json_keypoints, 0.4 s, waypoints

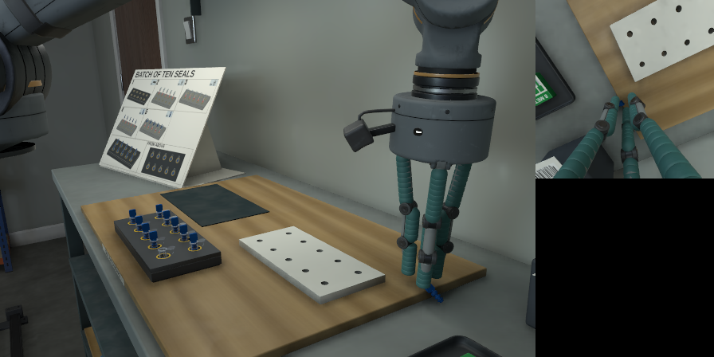R 613 -245 36, -2 7 -100, -30 95 7, 19. Base. Camera 223 -592 278, 47 85 -25, 87 -49 -4
{"arm": {"points": [615.8, -253.0, 155.6, 619.2, -263.7, 34.5, 607.6, -226.2, 37.3]}, "base": [0.0, 0.0, 0.000]}

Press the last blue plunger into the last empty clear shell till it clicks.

{"arm": {"points": [615.8, -253.0, 146.1, 619.2, -263.6, 25.0, 607.7, -226.2, 27.7]}}
